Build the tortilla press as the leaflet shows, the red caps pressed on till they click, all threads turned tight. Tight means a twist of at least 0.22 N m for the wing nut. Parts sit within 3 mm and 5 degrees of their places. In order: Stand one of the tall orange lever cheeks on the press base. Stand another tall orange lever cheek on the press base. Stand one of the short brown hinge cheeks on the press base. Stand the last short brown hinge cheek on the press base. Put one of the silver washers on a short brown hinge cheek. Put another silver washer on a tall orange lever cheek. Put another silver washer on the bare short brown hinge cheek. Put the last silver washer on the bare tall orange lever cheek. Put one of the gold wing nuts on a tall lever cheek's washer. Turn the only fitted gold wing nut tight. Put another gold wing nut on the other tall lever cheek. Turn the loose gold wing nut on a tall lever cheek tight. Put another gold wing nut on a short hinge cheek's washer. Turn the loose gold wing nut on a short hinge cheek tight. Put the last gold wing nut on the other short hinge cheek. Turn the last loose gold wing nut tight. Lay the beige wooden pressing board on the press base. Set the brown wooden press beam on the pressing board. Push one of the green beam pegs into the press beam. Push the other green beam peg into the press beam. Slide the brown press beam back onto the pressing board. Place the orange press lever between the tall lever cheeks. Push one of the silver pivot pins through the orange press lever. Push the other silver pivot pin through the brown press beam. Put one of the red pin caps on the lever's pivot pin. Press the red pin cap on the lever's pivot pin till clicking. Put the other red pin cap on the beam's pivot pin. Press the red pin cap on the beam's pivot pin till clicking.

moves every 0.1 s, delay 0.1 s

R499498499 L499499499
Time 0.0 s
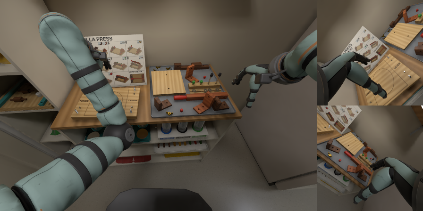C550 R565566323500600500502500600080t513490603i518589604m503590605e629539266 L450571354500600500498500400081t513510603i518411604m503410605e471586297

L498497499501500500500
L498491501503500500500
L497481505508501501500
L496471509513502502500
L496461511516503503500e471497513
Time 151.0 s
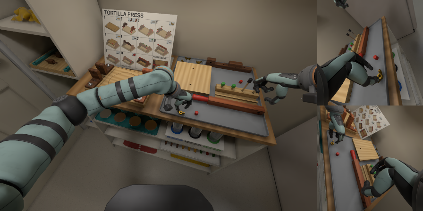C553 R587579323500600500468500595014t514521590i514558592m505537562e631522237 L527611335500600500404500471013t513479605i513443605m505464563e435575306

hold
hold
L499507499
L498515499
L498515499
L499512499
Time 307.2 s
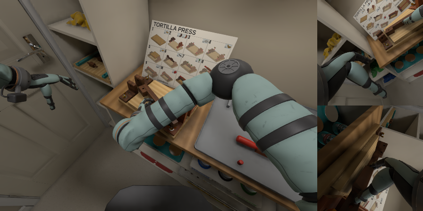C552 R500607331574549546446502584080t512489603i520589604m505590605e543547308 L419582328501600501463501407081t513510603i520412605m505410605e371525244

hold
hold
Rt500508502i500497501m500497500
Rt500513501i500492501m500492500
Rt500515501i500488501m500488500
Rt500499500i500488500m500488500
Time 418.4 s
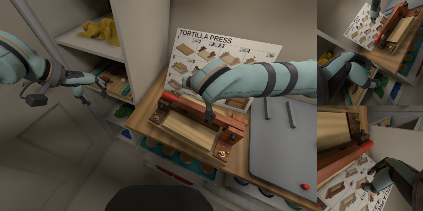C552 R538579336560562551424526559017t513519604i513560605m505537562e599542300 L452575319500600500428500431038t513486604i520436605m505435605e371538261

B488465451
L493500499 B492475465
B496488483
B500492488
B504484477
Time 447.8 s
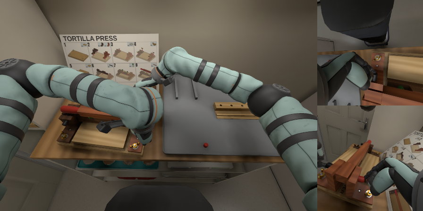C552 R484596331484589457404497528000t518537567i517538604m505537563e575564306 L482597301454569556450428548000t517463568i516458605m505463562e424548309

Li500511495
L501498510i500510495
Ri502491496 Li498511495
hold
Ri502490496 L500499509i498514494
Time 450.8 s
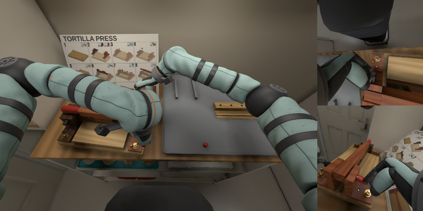C552 R484597332485588456404497527000t517537568i515537604m505537563e574565306 L481596300454568557450427546000t517463568i515462604m505463562e423547309

R501500500i500501500 L500499499
R502500499 L500499500i500501500
R501500496 L501499502
R500499493e502498500 L501499503i500501500
R499499492i500501500 L501498504i500499500
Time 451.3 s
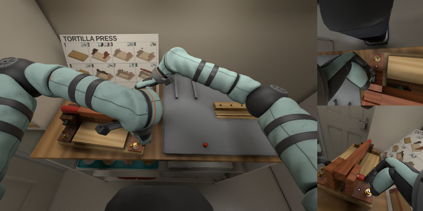C552 R485597332485588456404497527000t517537568i515537604m505537563e574565306 L481597301454568557450427546000t517463568i515461604m505463562e423547309

R498499492 L501498506
R499499492i500501500
Li499498501
Ri500501500
R498500493i500501500
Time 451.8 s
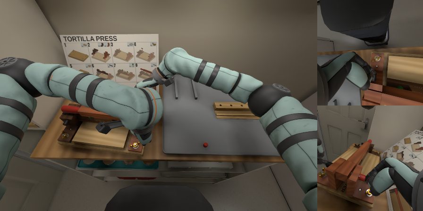C552 R485597331485589456404497527000t517537568i515539604m505537563e575564306 L482596301454568557450427547000t517463568i515459605m505463562e423547309

Ri500501501 Li499500500
L500500506
R498500492i500502501
L500500507
Li499502499
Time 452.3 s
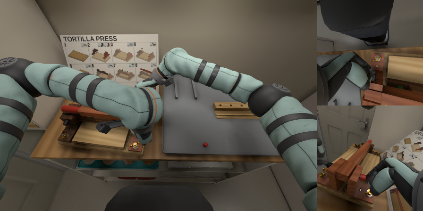C552 R485597331485589456404497527000t517537567i514544606m505537563e575564306 L482596302454568556450427547000t517463568i515458605m505463562e423547310

Ri500497499
R498501492i501497499
Ri501496499 Li500505498
hold
hold
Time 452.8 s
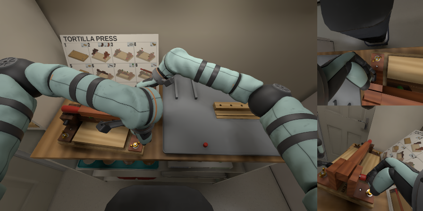C552 R485597331484589456404497528000t517537567i514543605m505537563e575564306 L482596302454569556450428547000t517463568i514457605m505463562e423547310

Ri501495498 Li500506498
R497500491i501494498 L500499508
R497500490 Li500507498
Ri501495498 Li501508497
Li500507498
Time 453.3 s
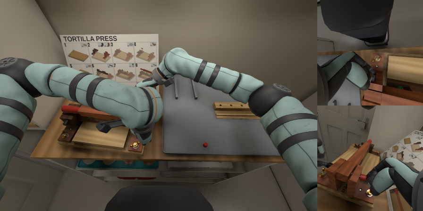C552 R485597331484589457404497528000t517537567i514544606m505537563e576564306 L482596302454569556450428548000t517463568i514456606m505463562e423547309

Ri501494498 Li501508497
Ri501493498 L500499508i501508497
Ri501492497
R497501490i501493498 Li501508497
Ri502492497
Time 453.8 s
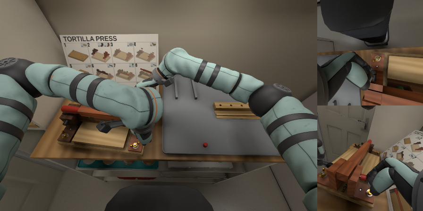C552 R485597331484589457404497528000t517537567i514544606m505537563e575564306 L482597301454569556450428548000t517463568i515458605m505463562e423547309

R497501489 L500498509
R497501488i502491497
R496501487
Ri502490497
Ri502489496 L500499510i500508497
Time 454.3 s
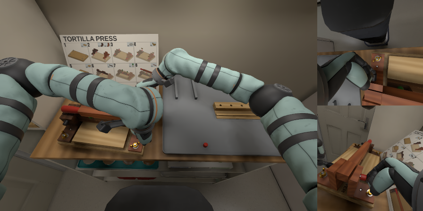C552 R485597331484589457404497528000t517537567i514544606m505537563e576564306 L482597301454569556450428548000t517463568i515458605m505463562e423547309

Ri502487495
hold
Ri502487495 Li501509497
hold
hold
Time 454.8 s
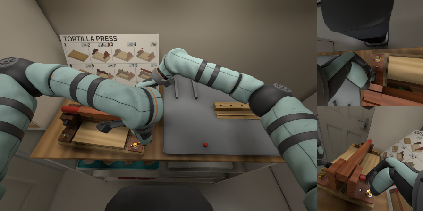C552 R485597331484589457404497528000t517537567i516541605m505537563e576564306 L482597301454569555450428548000t517463568i514458605m505463562e424547309

R501498498500500500500i499490496 L501498498500500500500i501509496
Ri498492496
hold
Ri498495497
Li500501500
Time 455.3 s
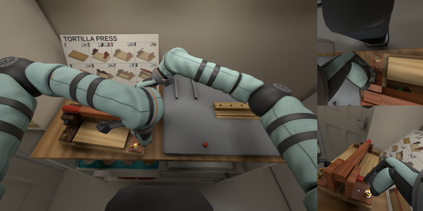C552 R485597332484589457404497529000t517536568i516535603m505537563e575564306 L482597301454570555450428549000t517463568i516466602m505463562e423547310

Ri501494497
Ri501495498 Li499499500
Li499500500
Ri500496498 Li499499500
Ri499497498 Li499499501
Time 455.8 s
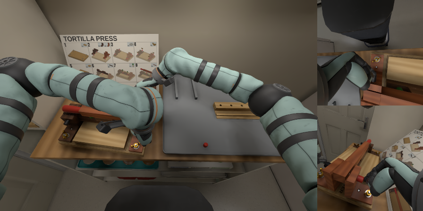C552 R485597332484589457404497528000t517536568i516535603m505537563e576564306 L482597301454570555450429549000t517463568i515465603m505463562e424547309

Li498498501
Ri500498499 Li498498501
Ri499500499 Li498497501
Ri498501500
hold
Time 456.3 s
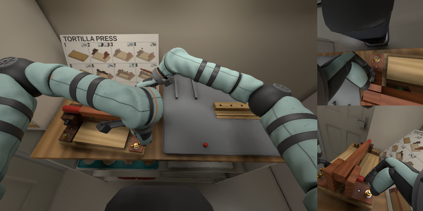C552 R485597332484589457404497528000t518537567i515535602m505537563e576564306 L482596301454570555450428549000t517463568i515462604m505463562e423547309

Ri498501500 Li498498500
Ri498501500
hold
Ri497502501
hold
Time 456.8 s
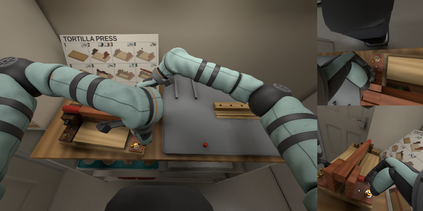C552 R485597331484589457404497528000t518537567i515538603m505537563e575564306 L482596301454570555450428548000t517463568i515462604m505463562e423547309

hold
Ri498499499
hold
hold
Ri497501500
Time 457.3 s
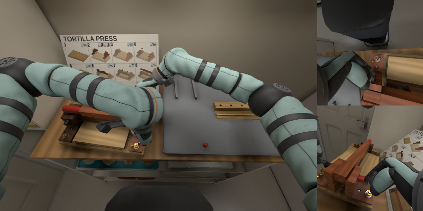C552 R485597331484589457404497528000t518537567i515539604m505537563e575564306 L482596301454570555450428548000t517463568i515462604m505463562e423547309

hold
hold
Li498497501
hold
Li498496501
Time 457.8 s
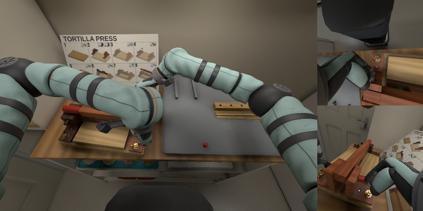C552 R485597331484589457404497528000t518537567i514540604m505537563e575564306 L482596301454569555450428548000t517463568i515461604m505463562e423547309

R500499500 L500499498
R501499502i498499500 L500500496
R503499502i499497499 L501500496i499499500
R505500500i500498500 L503501498i500499500
R505500498i500501500 Li500499500
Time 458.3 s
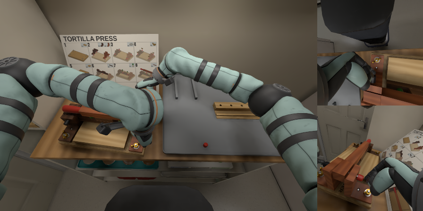C552 R486597332484589457404497528000t518537567i515539604m505537563e575564306 L482597300454569555450428548000t517463568i514460604m505463562e424547310

Ri500501500 L501500499
Li500499501
hold
hold
hold
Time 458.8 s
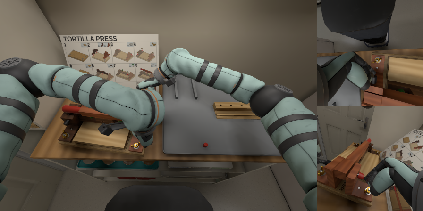C552 R486597332484589457404497528000t517537567i515538604m505537563e577565306 L483598300454570555450428548000t517463568i515460604m505463562e424547310

hold
L500499500
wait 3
R499499499
R498499499
R498499499
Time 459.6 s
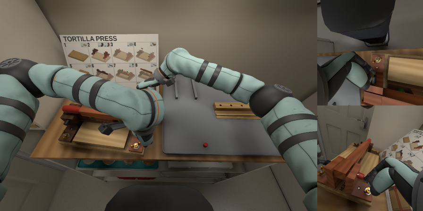C552 R486598332484589457404497528000t517537567i515538604m505537563e576565306 L483598300454570555450428548000t517463568i515460604m505463562e424548310

R498499499
hold
R500498497 L500498500
R500498496
R500499495 L501499501
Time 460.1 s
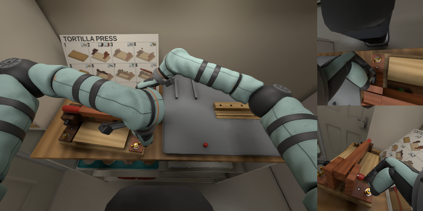C552 R486598332484589457404497528000t517537567i515538604m505537563e576565306 L483598301454570555450428548000t517463568i515460604m505463562e424548310

R499499495 L501499502
R499499495
R499499494 L500499503
R499499493 L500499504
Ri500502501 Li499500500
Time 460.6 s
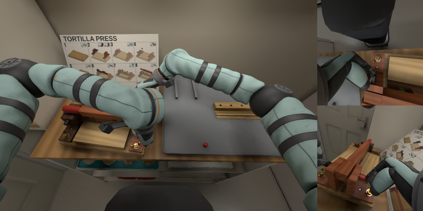C552 R485597331484589457404497529000t517537567i515539604m505537563e576565306 L483598301454570555450429549000t517463568i515460605m505463562e424548310

Ri500502501 Li499500500
Ri500502501
Ri500501500 L501499504i499501500
hold
hold
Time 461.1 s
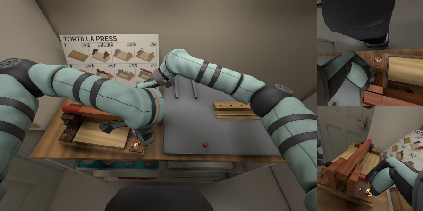C552 R486597331484589457404497529000t518537567i514540605m505537563e577565306 L483598301454570554450429549000t517463568i515460605m505463562e424547310

hold
Li499500500
hold
hold
hold
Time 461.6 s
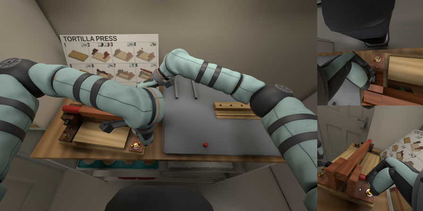C552 R485597331484589457404497529000t518537567i515540604m505537563e577565306 L483598301454570555450429549000t517463568i514459605m505463562e424547310

R499500493 L500499504i500502499
R499500492
R499500492i500502500 L500498505
R499500491 L500498506i500505498
Li500505499
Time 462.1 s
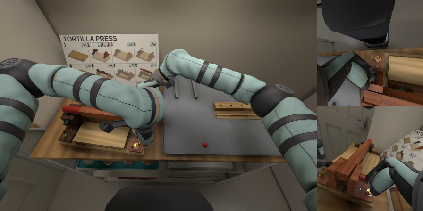C552 R486597330484589458404497529000t518537567i514541605m505537563e577564305 L483598301454570554450429549000t517463568i514458605m505463562e424548309

L501499506
hold
Li500503499
hold
Ri500499499 L500498507
R498501490 L500498508i500504499
R498501489i500499499 L501499509
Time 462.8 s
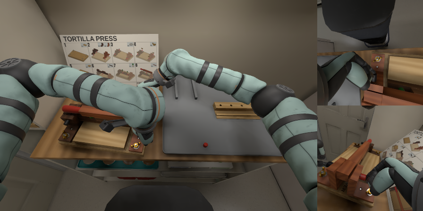C552 R486597330484589458404497529000t518537567i514542605m505537563e577564306 L483598301454570554450429549000t517463568i514458605m505463562e424548310

R498501488i501498499 L501499510
R497501488i501498498 Li501506498
Ri501497498
Ri501497498
Ri501497498 Li500507498
Ri501497498
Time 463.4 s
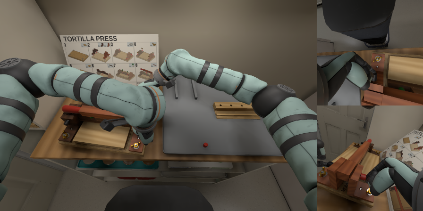C552 R486597330484589458405497530000t518537567i514543605m505537563e578564306 L483597302454570554450429550000t517463568i515458605m505463562e424547310

R497501488i501497498 Li500507497
Ri501497498 L500499510i500508497
R497501487i501497498 L501499511
Ri501496498
Ri501496498 Li501509497
Ri501496498
Ri501495498 Li501509497
Ri501495498
Ri501495498
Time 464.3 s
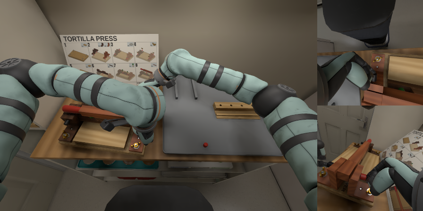C552 R486597330484589458405497530000t518537567i514544606m505537563e578564306 L483598302454571554450429550000t517463568i514459605m505463562e424548310

Ri501495498 Li501509496
Ri501495498 L500498511
R498502488i501495497 Li502510496
R499502488i501494497 L501499510
Ri501494497 L501499510
Ri501494497 Li500510496
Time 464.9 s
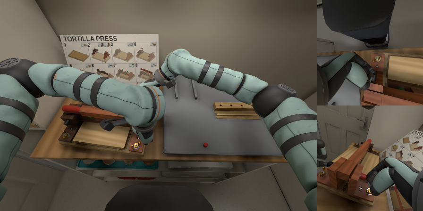C552 R487597330484589458405497530000t518537567i514544606m505537563e578564305 L483597302454571554450429550000t517463568i515458605m505463562e424548310

R498501488i501494497 Li500511496
Ri501494497
Ri502493497 Li502512495
Ri502493497 Li502510496
Ri502493497
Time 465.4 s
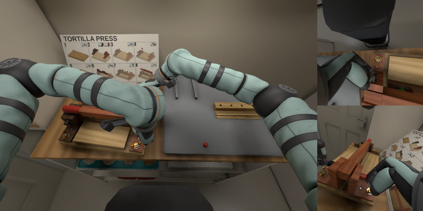C552 R487597330484589458405497530000t518537567i514544606m505537563e579564305 L483598302454570554450429550000t517463568i516461604m505463562e424547310

Ri502493497 Li498509496
Ri502493497 Li498511495
Ri502493497 Li498510496
R498502487i502493497 Li499511495
Ri502493497 L500498509i498510496
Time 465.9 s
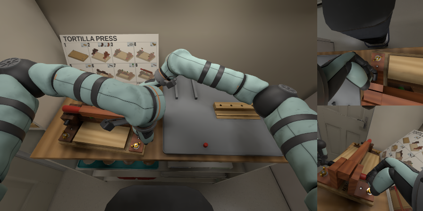C552 R487597330484589458405497530000t518537567i514543605m505537563e579564305 L483598302454570554450429550000t517463568i518459605m505463562e424547309

Ri502493497 L501499511i501512495
Ri502492497
R497502486i502492497 Li502513495
Ri502492497
Ri502492497 Li503513495
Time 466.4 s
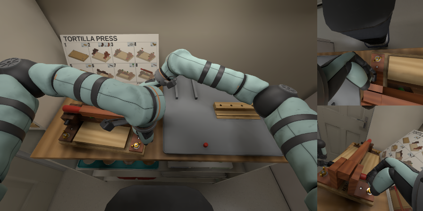C552 R487597330484590458405497530000t518537567i514543605m505537563e579564305 L483598302454571553450429550000t517463568i514459605m505463562e424548310

Ri502492496 L501498512
Ri502492496
Ri502492496
Ri502492496 Li502510496
Ri502492496
Ri502491496
Ri502491496
R498501486i502491496 Li501509496
R498501487i502491496 L501499510
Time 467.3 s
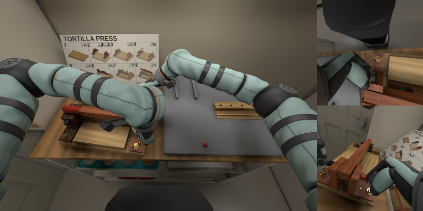C552 R487597330484589458405497530000t518537567i514543605m505537563e579564305 L483598301454571554450429550000t517463568i515460604m505463562e424547310

R498501489i502491496 L501499509i499509496
R498501490i502491496 L500499505
R498501491i502492496 L499499504i496511495
R499501492i502492496 L500499506i502512495
R500500493 Li503511495
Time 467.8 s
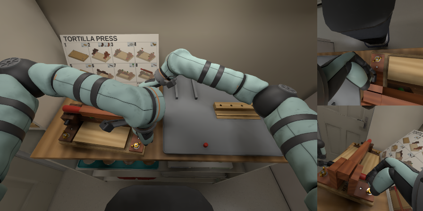C552 R487597331484589458405497530000t518537567i514542605m505537563e579564306 L483598301454570554450429549000t517463568i514460605m505463562e425547310

R500500493i501493497 L501498505
R500500494i501494497 L501499502i500511495
R500499495i501494497 L501498502i502510496
Ri501495497
R501499496i501496498 L501498501
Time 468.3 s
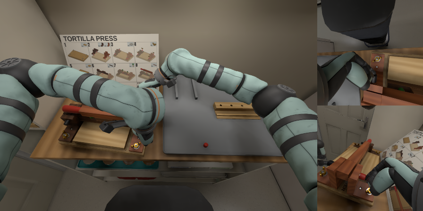C552 R487597331484589457404497529000t518537567i514541605m505537563e578564305 L483598301454570555450429549000t517463568i515461604m505463562e424547309

R501499498i501496498 L501498500
R501499499i501497498 L501498499
R501498499i501497498
R501498499i501498498 L500498499
R501499499i500498498
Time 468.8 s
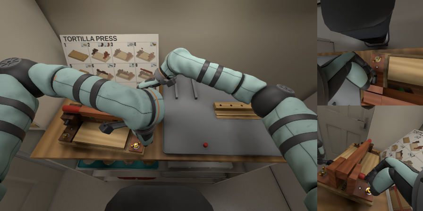C552 R487597331484589457404497529000t517537567i515538604m505537563e577564306 L483598301454570555450428549000t517463568i515462604m505463562e424547310

Ri500499499
Ri500500499
Ri500501500
Ri500502500
R500498500i500503500 L500498499i501507497
R500498502i499503500 L500498497
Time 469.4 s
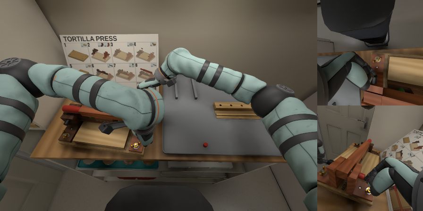C552 R487597331484589457404497528000t517537568i515537603m505537563e577565306 L483598301454570555450428549000t517463568i515463604m505463562e424547310

R501499503 L499498496
R501499504i500501500 L499498494i500503499e500503500
R501493506 L499493492i499499501e501498500
R501485508 L499486490i499498501e501489500
R501477507i499500500 L499478490i500498501e500480500
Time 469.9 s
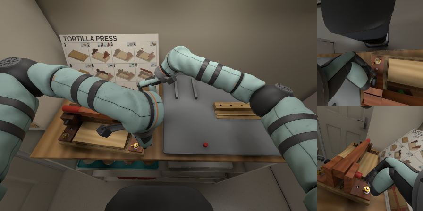C552 R487596334484589457404497528000t517537568i515537604m505537563e576564306 L482597298454570555450428548000t517464568i515465603m505463562e425546310

R501471505i499500500 L499471492i499497501e499476499
R501472503i500501501 L500472495i500497501
R500477500i500502501 L500478497i500498501
R500487499i500503501 L500487499
R500494499
